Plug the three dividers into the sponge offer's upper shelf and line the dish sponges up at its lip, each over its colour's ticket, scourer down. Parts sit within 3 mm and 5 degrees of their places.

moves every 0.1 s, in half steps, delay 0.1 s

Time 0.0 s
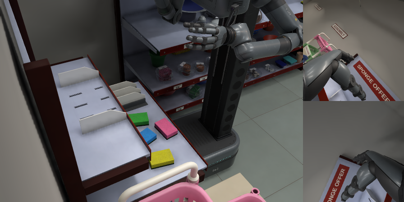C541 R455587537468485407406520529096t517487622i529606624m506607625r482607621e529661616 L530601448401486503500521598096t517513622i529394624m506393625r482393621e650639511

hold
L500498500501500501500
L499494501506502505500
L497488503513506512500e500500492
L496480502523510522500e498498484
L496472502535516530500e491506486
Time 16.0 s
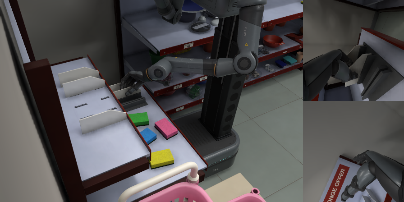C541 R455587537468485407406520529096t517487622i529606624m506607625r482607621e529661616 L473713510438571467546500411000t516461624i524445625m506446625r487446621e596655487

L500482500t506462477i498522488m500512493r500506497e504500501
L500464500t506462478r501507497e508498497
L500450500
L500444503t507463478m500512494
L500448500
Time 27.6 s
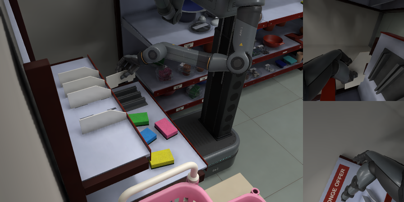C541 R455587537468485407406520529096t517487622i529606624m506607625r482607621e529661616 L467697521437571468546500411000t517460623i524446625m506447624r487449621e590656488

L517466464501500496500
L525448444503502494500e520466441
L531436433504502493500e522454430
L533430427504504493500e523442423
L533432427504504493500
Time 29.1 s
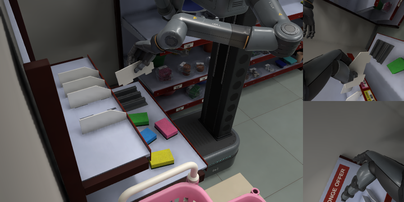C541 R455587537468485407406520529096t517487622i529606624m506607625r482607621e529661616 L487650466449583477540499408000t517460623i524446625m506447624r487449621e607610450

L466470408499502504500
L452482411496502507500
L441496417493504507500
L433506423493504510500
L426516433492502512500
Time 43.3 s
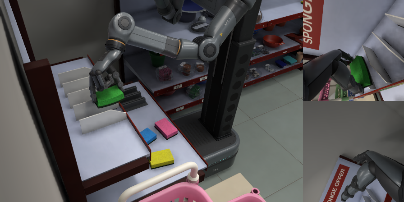C541 R455587537468485407406520529096t517487622i529606624m506607625r482607621e529661616 L467645423526587459578507562055t517502624i528404626m506456569r487459561e551638483

L496510507
L497526506
L499544501
L500558500
L500562500
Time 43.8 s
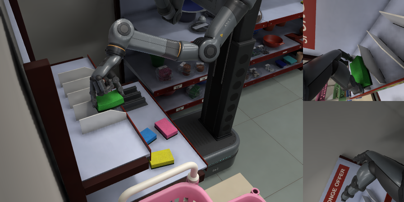C541 R455587537468485407406520529096t517487622i529606624m506607625r482607621e529661616 L466652424526587459578507562055t517502624i528404626m506456569r487459561e552639484

L501550501
L501532501
L500514500
hold
hold
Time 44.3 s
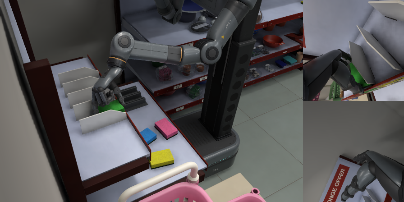C541 R455587537468485407406520529096t517487622i529606624m506607625r482607621e529661616 L466662424526587459578507562055t517502624i528404626m506456569r487459561e555642485

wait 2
L503502497
L504506496
L504508496t500502500i500499500m500500501r500500501
L501506499t500507499i501494499m500500504r500501504
L500504500t500510498i501492498m500500506r500501505
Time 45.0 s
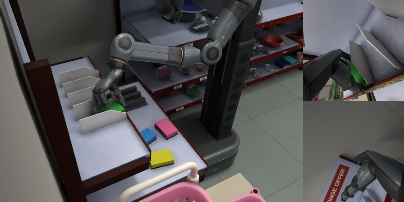C541 R455587537468485407406520529096t517487622i529606624m506607625r482607621e529661616 L467663423525587459578507562058t517503624i528402626m506456569r487459562e555643485

Lt500509498i501493498
Lr500500502
hold
hold
L499498499
L499490499
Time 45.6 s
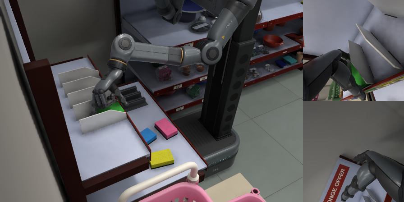C541 R455587537468485407406520529096t517487622i529606624m506607625r482607621e529661616 L467663423526587459578507562072t517513622i529394624m506456575r487460567e556643485

L499480499
L500464500t500499500
L507452504
L534454519
L563462532e544530503
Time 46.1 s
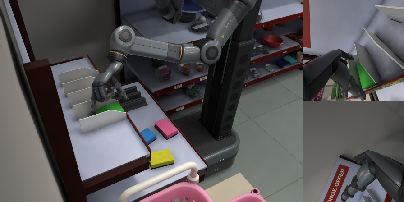C541 R455587537468485407406520529096t517487622i529606624m506607625r482607621e529661616 L468655424525587459578507562071t517512622i529394624m506456575r487460567e554641484

L579468542e554536507
L572470543504502501500e547532511
L514474535511506505500
L450478521519508509500
L411482512522510512500
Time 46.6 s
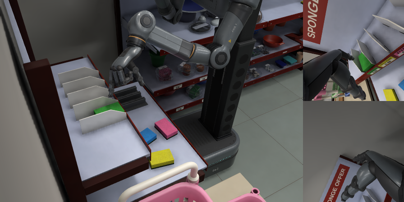C541 R456586537468484406406520529096t517487622i529606624m506607625r482607621e529661616 L479646434521590463580507560071t517513622i529394624m506456575r487460567e564648487

L405486507520510511500
L417484504519510509500
L435488502516508509500
L465502502
L489516500502502504500
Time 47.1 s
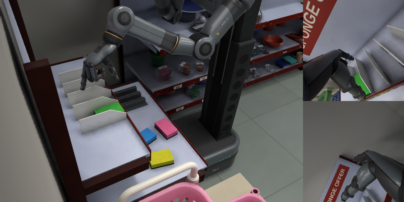C541 R455587537468485407406520529096t517487622i529606624m506607625r482607621e529661616 L457644436510597478584504555071t517512622i529394624m506456575r487460567e547637487

L499518499
L501512499
hold
hold
hold
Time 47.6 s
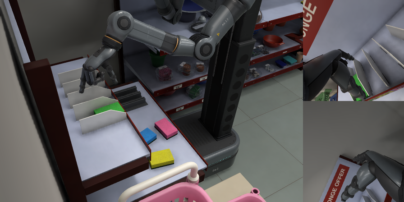C541 R455587537468485407406520529096t517487622i529606624m506607625r482607621e529661616 L457647436509597477584505554071t517512622i529394624m506456575r487460567e548638487

hold
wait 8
L509510503
L516522504
L513532501
L507534498
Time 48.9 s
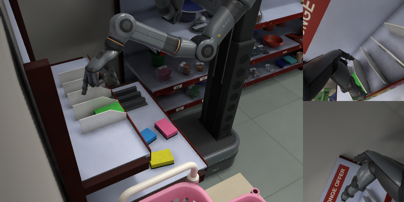C541 R455587537468485407406520529096t517487622i529606624m506607625r482607621e529661616 L459650436509597477584505554071t517512622i529394624m506456575r487460567e550640488

L504530496
L504518493
L505508489
L507504487
L507500490
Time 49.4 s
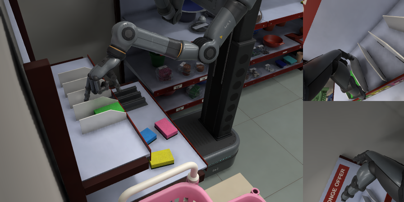C541 R455587537468485407406520529096t517487622i529606624m506607625r482607621e529661616 L460655434509597477584505554071t517512622i529394624m506456575r487460567e553642488

L505500491
L503500494
L501500496
hold
hold
